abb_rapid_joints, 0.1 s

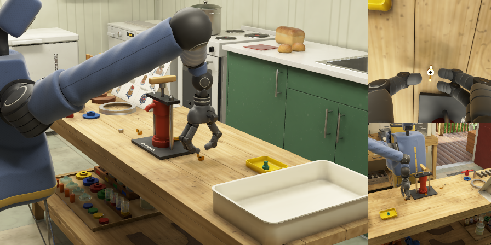R joints 128 38 -127 116 -67 21 -20, 689 -223 37, -1 0 -100, -100 -6 1, 31, tips 0 -28 159, 15 26 160, -15 26 160. Torso joints 447. Camera -332 -1966 742, 46 84 -28, 88 -48 0
MoveAbsJ [127.8,37.6,-127.2,116.1,-66.7,21.0,-20.2], vmax, fine, tool0;
g_MoveTo 31.4;
Set_thumb [0.0,-27.6,158.6];
Set_index [15.2,26.1,159.9];
Set_middle [-15.2,26.4,159.8];
Set_torso [446.8];

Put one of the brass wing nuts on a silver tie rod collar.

MoveAbsJ [126.0,37.8,-127.5,116.3,-66.0,19.1,-20.1], vmax, fine, tool0;
g_MoveTo 31.1;
Set_thumb [0.0,-27.7,158.5];
Set_index [15.2,26.0,159.8];
Set_middle [-15.2,27.0,159.9];
